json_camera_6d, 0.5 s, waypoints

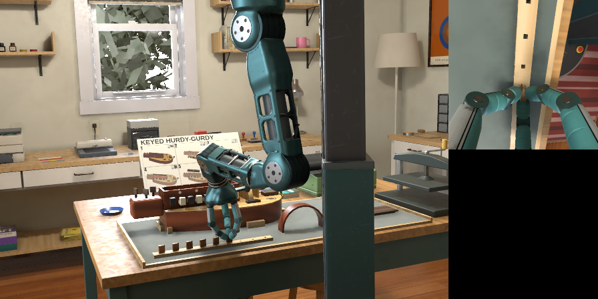R 11 245 1495, 18 98 5, -9 6 -99, 5, tips 0 -11 152, 10 6 152, -9 5 151. Base. Camera 503, -3 -99 -14
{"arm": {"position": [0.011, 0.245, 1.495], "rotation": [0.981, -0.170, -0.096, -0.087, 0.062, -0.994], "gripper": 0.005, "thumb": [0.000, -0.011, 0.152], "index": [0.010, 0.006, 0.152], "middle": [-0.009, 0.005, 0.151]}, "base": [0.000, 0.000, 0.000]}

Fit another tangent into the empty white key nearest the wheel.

{"arm": {"position": [0.010, 0.204, 1.489], "rotation": [0.981, -0.171, -0.096, -0.086, 0.062, -0.994], "gripper": 0.000, "thumb": [0.000, -0.004, 0.148], "index": [0.001, 0.001, 0.147], "middle": [-0.001, 0.000, 0.147]}, "base": [0.000, 0.000, -0.001]}
